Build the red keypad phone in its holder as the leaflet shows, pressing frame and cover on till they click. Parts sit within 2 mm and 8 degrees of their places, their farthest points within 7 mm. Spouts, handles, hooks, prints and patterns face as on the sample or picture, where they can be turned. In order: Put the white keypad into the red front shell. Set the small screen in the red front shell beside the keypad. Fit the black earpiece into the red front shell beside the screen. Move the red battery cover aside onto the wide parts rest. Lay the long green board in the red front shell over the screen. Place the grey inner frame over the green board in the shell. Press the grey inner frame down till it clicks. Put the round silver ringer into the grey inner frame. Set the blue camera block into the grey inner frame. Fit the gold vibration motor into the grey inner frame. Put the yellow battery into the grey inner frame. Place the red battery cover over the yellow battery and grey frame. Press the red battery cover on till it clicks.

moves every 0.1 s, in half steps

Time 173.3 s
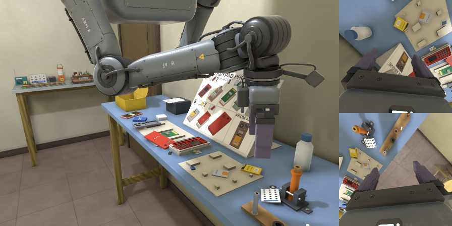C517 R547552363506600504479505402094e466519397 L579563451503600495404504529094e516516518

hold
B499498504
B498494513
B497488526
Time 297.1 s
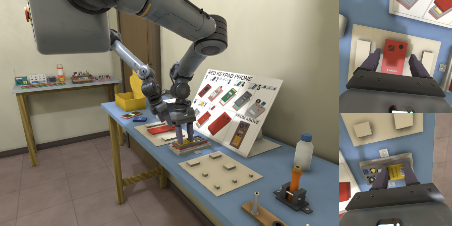C517 R515602475510598485413502451043e529495427 L495603536537591520549499413079e420494563

R500508500
R500510500
R500510500
R502508499
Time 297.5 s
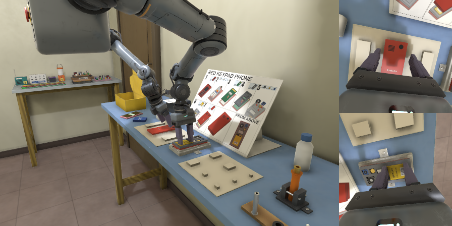C517 R515603475510598485413502451043e529496427 L495603536537591520549499413079e420494563

R500508500
hold
hold
R501494497
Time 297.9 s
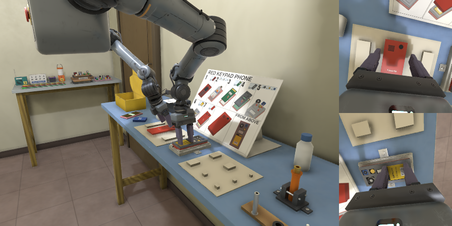C517 R515603475510598485413501451043e529496427 L495603536537591520549499413079e420494563

R502484495502498499500
R508478489499488498500
R513480482497478499540
R514486475497470499540
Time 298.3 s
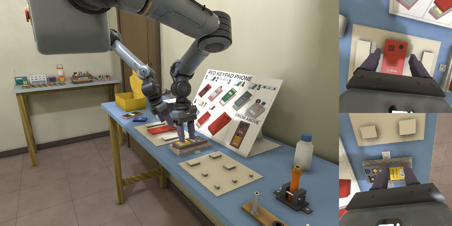C517 R517599472512598486419502441043e532493425 L495603536537591520549499413079e420494563

R517488468496466497540
R519488467495466496540
R519488467495464496540
R519490467496464497540
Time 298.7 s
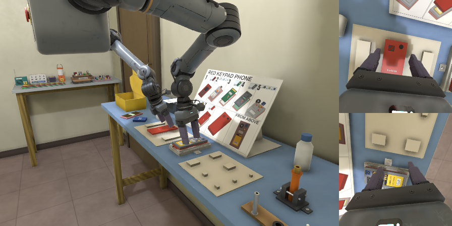C517 R521596465519597487438502421074e536489421 L495603536537591520549499413079e420494563

R520490469496466497527
R518488470496466497500e517472482
R518488470498466496500
R518490470498466496500
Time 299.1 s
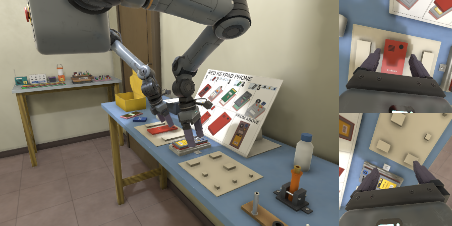C517 R525594458524597491461501408094e540484416 L495603536537591520549499413079e420494563

R517490468497466495500
R517488468497466495500
R518488470500464496500
R518490470500464496500
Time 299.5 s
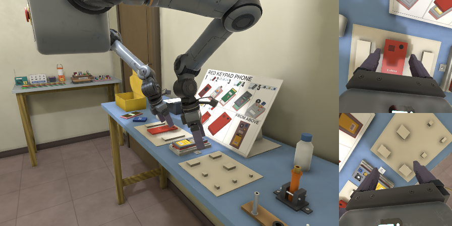C517 R529591451529596498488501401094e544479409 L495603536537591520549499413079e420494563

R518490470500466496500e516486458
R518488470500466496500e516496444
R518488470500466496500e517500434
R516488471500466496500e515504429
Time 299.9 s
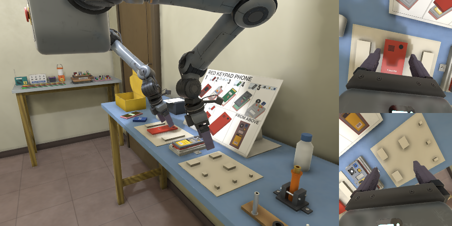C517 R533589445532595505514501401094e548477398 L495603536537591520549499413079e420494563

R516490471500466496500e511508422
R516490471500464496500e508506417
R516490471502464495500e502504413
R516488471502466495500e499502408
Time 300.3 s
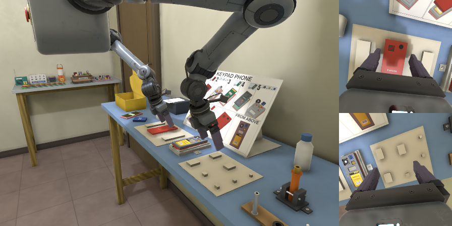C517 R537586438533593515540500408094e550478380 L495603536537591520549499413079e420494563

R516490474503468496500e495494414
R513492477503472496500e490496426
R509492484501478497500e489506436
R506494490502486499500
